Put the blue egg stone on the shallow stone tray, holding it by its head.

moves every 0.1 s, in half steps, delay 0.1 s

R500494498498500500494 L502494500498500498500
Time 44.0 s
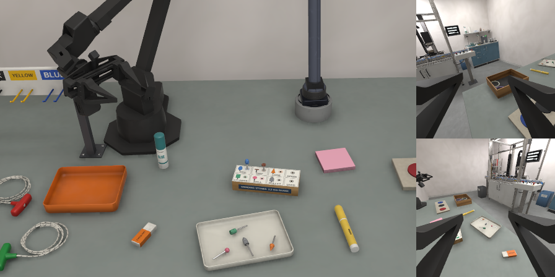C536 R452634474576519438437494422066 L692635476451510413418528549066

R518496502498494504500
R546498506500486510493
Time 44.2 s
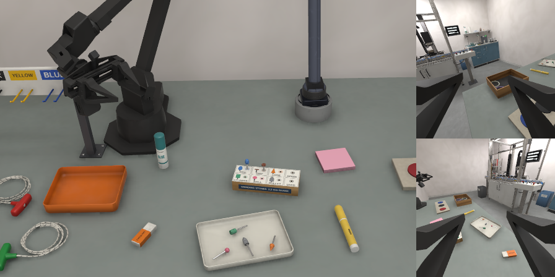C536 R452634474576519438437494422060 L692635476451510413418528549066

R580502510502476518500
R610506514502466524494
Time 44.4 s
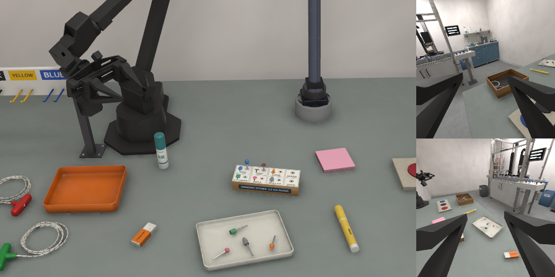C536 R457635474579522442442494419054 L692635476451510413418528549066

R626520514504458528500
R632538510506452530494
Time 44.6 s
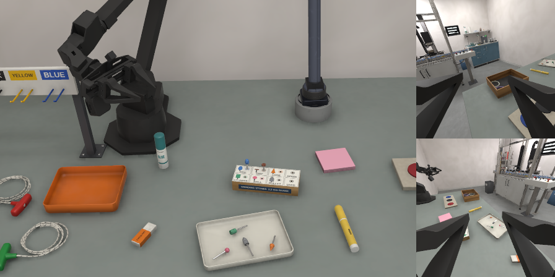C536 R466637475582529451451493413048 L692635476451510413418528549066

R630554510508448530500
R624568510510446530494
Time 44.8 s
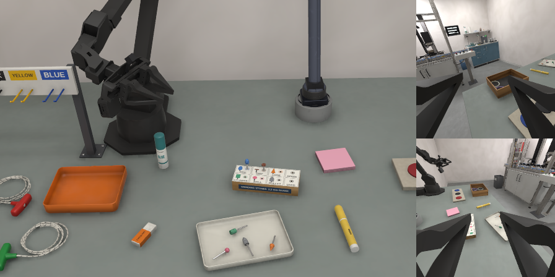C536 R474640476585535460461491409042 L692635476451510413418528549066

R618582512510446530500
R612592512510446532496
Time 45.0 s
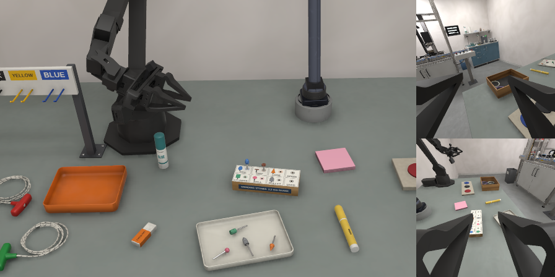C536 R486647478587545477478492403036 L692635476451510413418528549066

R600596510508448530500
R584596510508452528500
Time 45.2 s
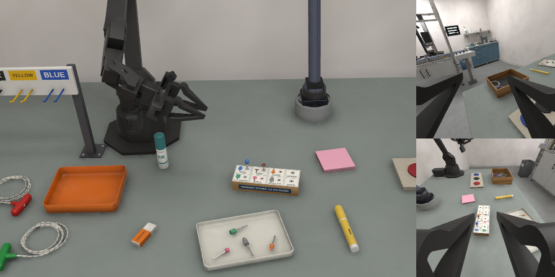C536 R492653479585551488489494401032 L692635476451510413418528549066

R564582508506460522500
R546566504504470516500
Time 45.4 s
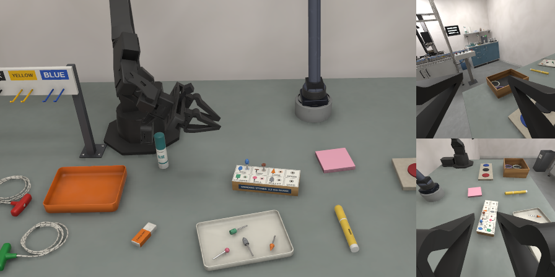C536 R499663480581558503505497400032 L692635476451510413418528549066

R530542500502480510500
hold
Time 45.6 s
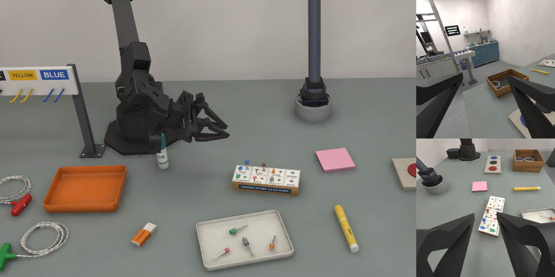C536 R501667481579561508511498401032 L692635476451510413418528549066

R510506496
hold
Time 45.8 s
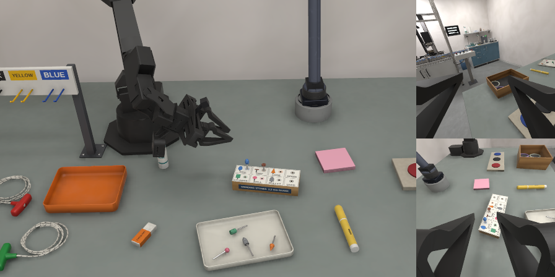C536 R502669481578562510514499401032 L692635476451510413418528549066

hold
R508508498
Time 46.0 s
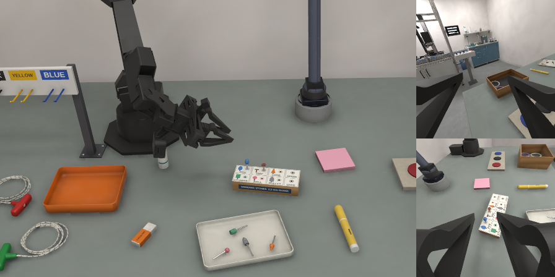C536 R503669481578562511514500401032 L692634476451510413418528549066

R512528504498500502500
R522552510
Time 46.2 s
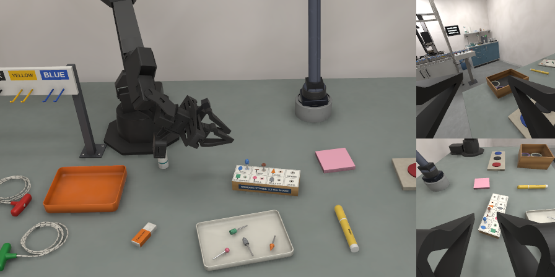C536 R503669481578562510514499401032 L692634476451510413418528549066

R528570516500500504500
R532578516498500504500
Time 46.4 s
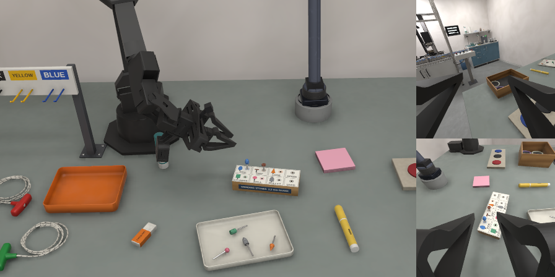C536 R505675482577563510514498401032 L692634476451510413418528549066

R534576514
R530568512
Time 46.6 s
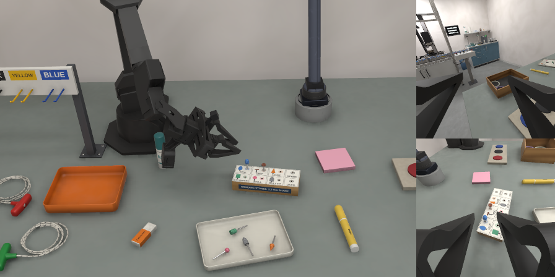C536 R507681483576564510515497401032 L692634476451510413418528549066

R526556510500502502500
R520544508
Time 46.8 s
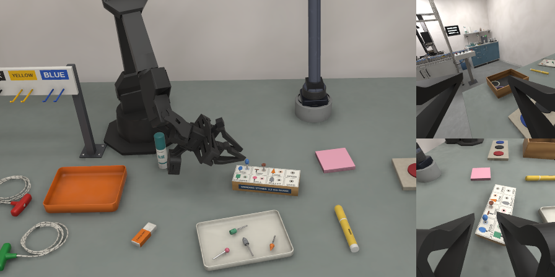C536 R509686484576564509515497401032 L692634476451510413418528549066

R516534506
R512522504
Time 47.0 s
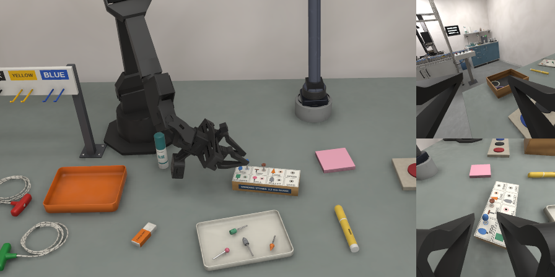C536 R511689484576565509514497401032 L692634476451510413418528549066

hold
hold
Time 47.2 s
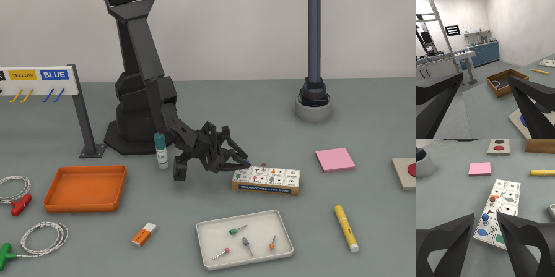C536 R511690484576565509514497401032 L692634476451510413418528549066

R502502502
R500502502500500500468
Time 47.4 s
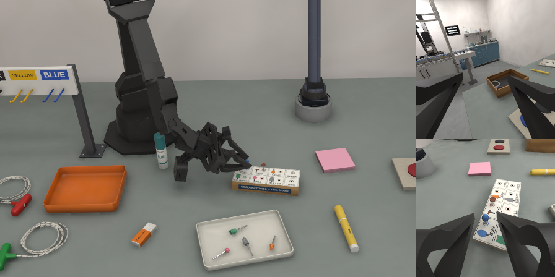C536 R512690484576565509514497401032 L692634476451510413418528549066

hold
hold
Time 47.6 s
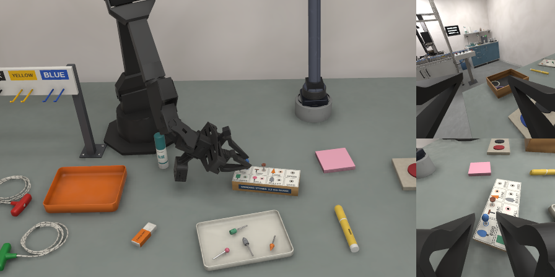C536 R512690484576565509514497401026 L692634476451510413418528549066

hold
hold
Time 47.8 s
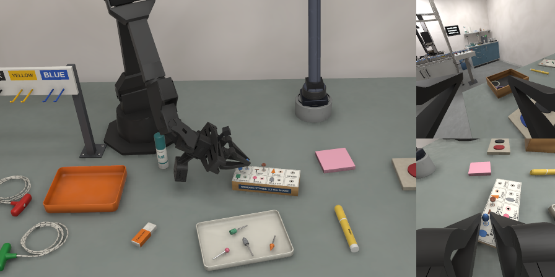C536 R512691484576565509514497401009 L692634476451510413418528549066

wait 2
R502486498498500500500
R504466492494498498500
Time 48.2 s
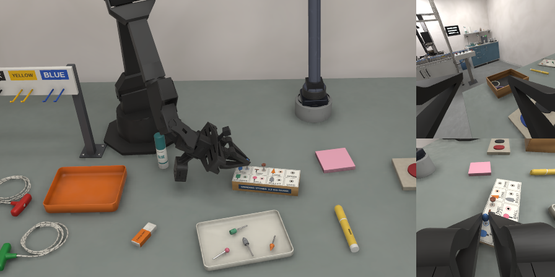C536 R512691484576565509514497401008 L692634476451510413418528549066

R506450490492498496500
R508436488
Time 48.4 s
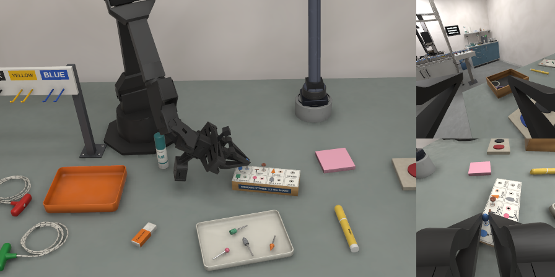C536 R511691485575565509514499401008 L692634476451510413418528549066

R508428488
R508424488490500494500
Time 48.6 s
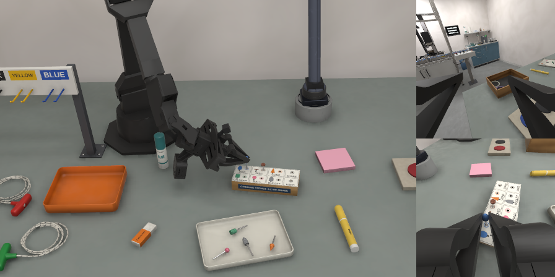C536 R511687484575565510514498401008 L692634476451510413418528549066

R506424490
R504428490
